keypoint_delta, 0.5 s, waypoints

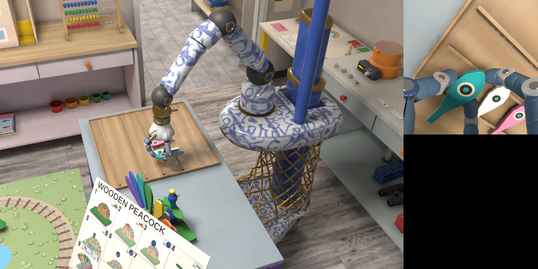R -129 1075 1237, -4 100 -4, -52 1 85, 37, tips 0 -26 147, 23 13 146, -22 13 146. Base. Camera 1140, 1 62 78, 100 -2 0

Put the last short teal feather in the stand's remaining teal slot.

R544467443407445416414453384t500506498i496496499m503495499 B500500500
